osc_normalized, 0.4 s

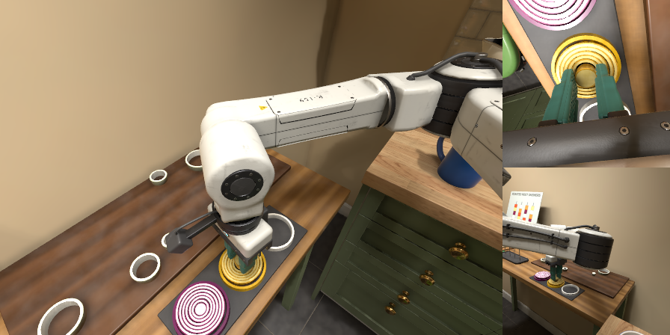R 679 28 45, 0 0 -100, 100 4 0, 24. Base. Camera 507 143 460, 56 -45 -69, -63 -78 0

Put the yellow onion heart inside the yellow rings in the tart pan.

[0.002, 0.004, -0.063, 0.000, 0.000, 0.000, 0.16, 0.000, 0.000, 0.000]
